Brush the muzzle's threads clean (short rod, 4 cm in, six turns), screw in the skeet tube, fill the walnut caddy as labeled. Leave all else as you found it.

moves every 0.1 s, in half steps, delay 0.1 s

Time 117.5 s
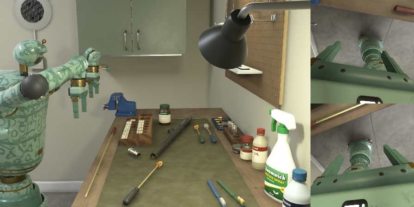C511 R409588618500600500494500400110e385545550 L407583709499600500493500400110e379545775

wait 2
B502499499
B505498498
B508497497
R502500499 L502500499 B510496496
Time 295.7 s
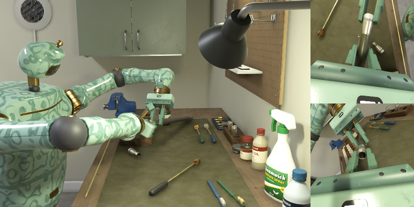C511 R487587571531521593567564463024e440561455 L493592584481583448407501536028e448551660

R500500500539524603500
R500500500539524603500
R500500500539524603500e502538493
R500500500538522601500e502528496
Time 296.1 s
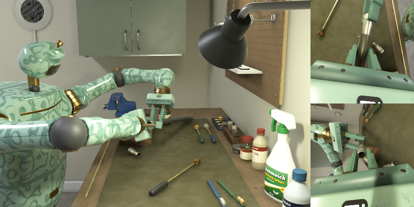C511 R487586571532521593505597477024e441563454 L493592584481583448407501536028e449551660

R500500500537522604500e500498500
R498498501537524604500
R498500501537524604500
R500500500536524603500
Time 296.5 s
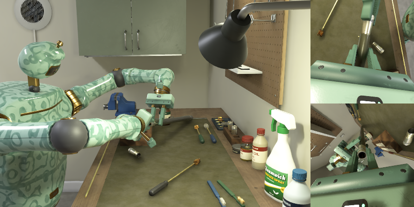C511 R487586571531521593433574506024e440562455 L493592584481583448407501536028e448552660

R500502500536524603500
R498500501537524600500
R498500501537524600500
R498500501538524601500
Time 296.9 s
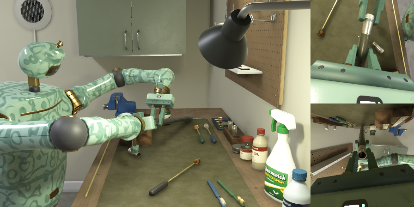C511 R488586571531521593405502532023e440561455 L493592584481583448407501536028e448552660

R498500501538524601500
R497500500538522601500
R497500500538522601500
R497500500536524603500
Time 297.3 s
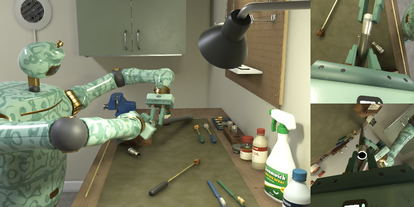C511 R488587571531521593448422535023e440561455 L493592584480583448407501536028e448552660

R496500501536524603500
R496500501537522600500
R497500500538522601500
R497498500537522600500
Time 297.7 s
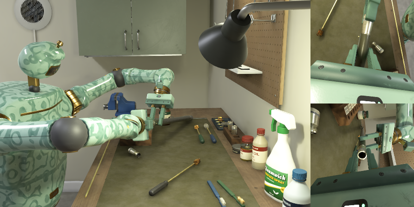C511 R488587571532521593514402517024e440561455 L493592584480583448407501536028e448552660

R496498501536522603500
R496498501538522601500
R496498501538522601500
R497498500538522601500
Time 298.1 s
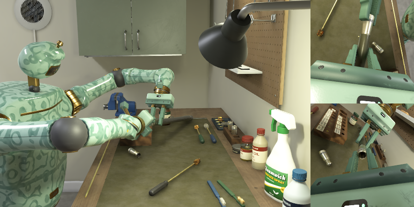C511 R488587571532521593579440486024e440561455 L493592584480583448407501536028e448552660

R497498500538522601500
R497498500537522600500
R497498500538522601500
R497498500538522601500
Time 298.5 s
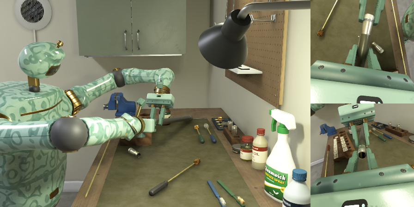C511 R488587571531521593592518465024e440561455 L493592584480583448407501536028e448552660

R497496500537522600500
R499496498538522601500
R499498498538522601500
R499498498538522601500
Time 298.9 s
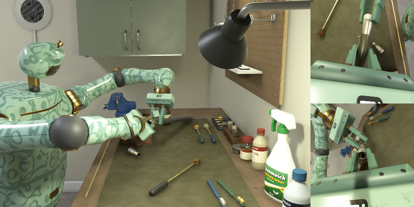C511 R488587571531521593544583466024e440560455 L493592584481583448407501536028e448552660

R499498498535522594514e500512497
R497498500521514559500
R499498498
R498498501501500502500
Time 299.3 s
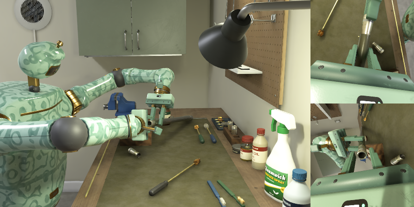C511 R488587571531521593498598478038e440561455 L493592584481583448407501536028e448552660

hold
hold
R499498498
hold
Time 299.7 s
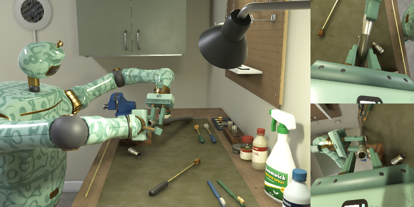C511 R488587571531521593499598478038e440560455 L493592584481583448407501536028e448552660

hold
R497498500486492458500
R497498500472482419500
R499498498464478405500
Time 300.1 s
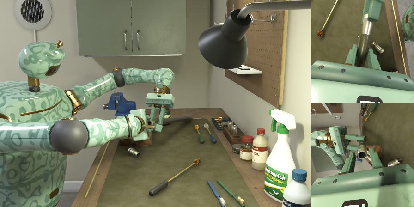C511 R488587571531521593528591470038e441563455 L493592584481583448407501536028e448552660

R497498502463478403500
R497500500465478402500
R499498498466480403500
R499498498464480405500
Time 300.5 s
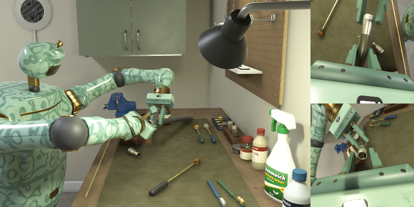C511 R488587571531521593589528464038e441561455 L493592584481583448407501536028e448552660

R497500500464480405500
R496498501464478405500
R497498500464478405500
R497498500465478402500
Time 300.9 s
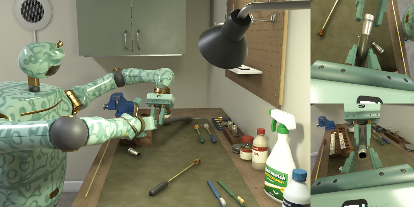C511 R488587571531521593586453482038e440560455 L493592584481583448407501536028e448552660

R497500500466480403500
R499500498465480406500
R499498498464478405500
R497498500465478402500
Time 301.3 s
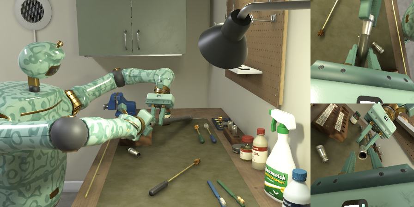C511 R488587571531521593533406511038e440561455 L493592584481583448407501536028e448552660

R497500500465480402500
R497500500464480405500
R498498501464478405500
R498498501464478405500
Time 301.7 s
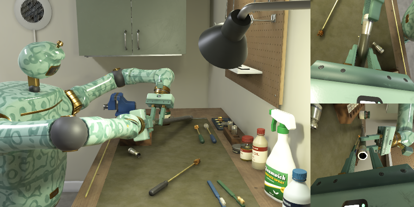C511 R488587571531521593459415533038e441561455 L493592584481583448407501536028e448552660

R499498498466478403500
R497498500466478403500
R499500498466478403500
R497500500464478405500
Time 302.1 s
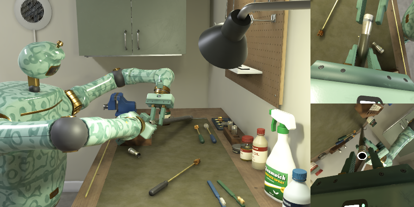C511 R488587571531521593410474536038e441561455 L493592584481583448407501536028e448552660

R499498498463478403500
R498498501465478402500
R497498500466478403500
R497498500465480406500
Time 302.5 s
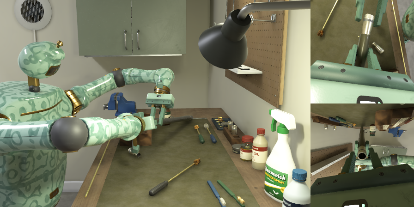C511 R488587571531521593415549517038e441561455 L493592584481583448407501536028e448552660

R499498498464480405500
R497498500463478403500
R497498500464478405500
R500498500465478406500e500494503
